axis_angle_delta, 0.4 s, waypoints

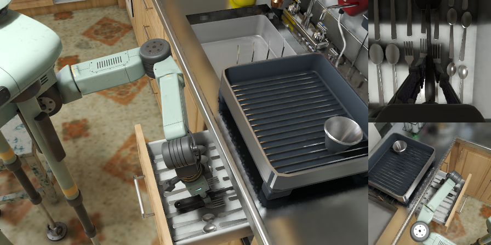R 256 -542 43, 23 -22 -95, -70 -71 0, 20. Camera -219 -718 931, 58 31 -75, 48 -88 2

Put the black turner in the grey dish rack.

position: -0.4 0.3 7.2; rotation: 0.72 0.70 -0.02 2.2; gripper: 0.0
